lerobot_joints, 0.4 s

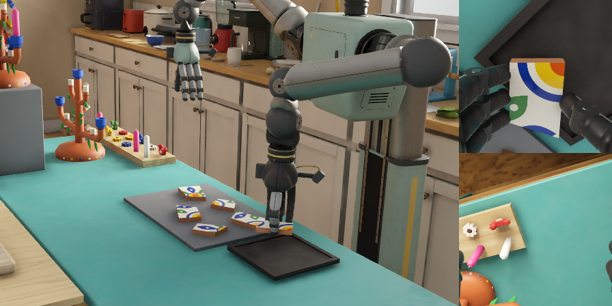R joints -32 134 43 121 -71 31 64, 449 -282 244, 0 0 -100, 0 100 0, 126, tips 0 -75 145, 23 74 147, 0 74 147, -23 74 147. L joints 109 67 -120 119 -75 1 16, 435 353 60, 1 -1 -100, 56 83 0, 42, tips 0 30 145, 23 -29 146, 0 -29 147, -23 -29 147. Torso joints 725. Base. Camera 1048 1583 599, -36 -89 -27, -93 36 3
{"right_j1.pos": -31.8, "right_j2.pos": 134.1, "right_j3.pos": 42.8, "right_j4.pos": 120.7, "right_j5.pos": -70.8, "right_j6.pos": 31.5, "right_j7.pos": 63.9, "right_grip.pos": 100, "right_thumb_x.pos": 0.0, "right_thumb_y.pos": -75.3, "right_thumb_z.pos": 145.1, "right_index_x.pos": 23.0, "right_index_y.pos": 73.6, "right_index_z.pos": 146.7, "right_middle_x.pos": 0.0, "right_middle_y.pos": 73.6, "right_middle_z.pos": 146.7, "right_ring_x.pos": -23.0, "right_ring_y.pos": 73.6, "right_ring_z.pos": 146.7, "left_j1.pos": 109.3, "left_j2.pos": 66.6, "left_j3.pos": -119.7, "left_j4.pos": 118.8, "left_j5.pos": -75.1, "left_j6.pos": 0.6, "left_j7.pos": 16.3, "left_grip.pos": 33, "left_thumb_x.pos": 0.0, "left_thumb_y.pos": 30.4, "left_thumb_z.pos": 144.5, "left_index_x.pos": 23.0, "left_index_y.pos": -29.2, "left_index_z.pos": 146.5, "left_middle_x.pos": 0.0, "left_middle_y.pos": -29.1, "left_middle_z.pos": 146.5, "left_ring_x.pos": -23.0, "left_ring_y.pos": -29.1, "left_ring_z.pos": 146.6, "t1.pos": 725.2, "forward.pos": 0.0, "left.pos": 0.0, "turn_left.pos": 0.0}

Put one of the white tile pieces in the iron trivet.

{"right_j1.pos": -32.0, "right_j2.pos": 134.2, "right_j3.pos": 42.7, "right_j4.pos": 120.6, "right_j5.pos": -70.7, "right_j6.pos": 31.3, "right_j7.pos": 63.9, "right_grip.pos": 100, "right_thumb_x.pos": 0.0, "right_thumb_y.pos": -75.3, "right_thumb_z.pos": 145.1, "right_index_x.pos": 23.0, "right_index_y.pos": 73.6, "right_index_z.pos": 146.8, "right_middle_x.pos": 0.0, "right_middle_y.pos": 73.6, "right_middle_z.pos": 146.8, "right_ring_x.pos": -23.0, "right_ring_y.pos": 73.6, "right_ring_z.pos": 146.8, "left_j1.pos": 109.2, "left_j2.pos": 82.5, "left_j3.pos": -118.5, "left_j4.pos": 117.8, "left_j5.pos": -79.9, "left_j6.pos": -2.5, "left_j7.pos": 37.5, "left_grip.pos": 22, "left_thumb_x.pos": 0.0, "left_thumb_y.pos": 20.1, "left_thumb_z.pos": 142.1, "left_index_x.pos": 23.0, "left_index_y.pos": -23.5, "left_index_z.pos": 145.5, "left_middle_x.pos": 0.0, "left_middle_y.pos": -24.0, "left_middle_z.pos": 145.7, "left_ring_x.pos": -23.0, "left_ring_y.pos": -23.2, "left_ring_z.pos": 145.6, "t1.pos": 726.1, "forward.pos": 0.0, "left.pos": 0.1, "turn_left.pos": 0.0}
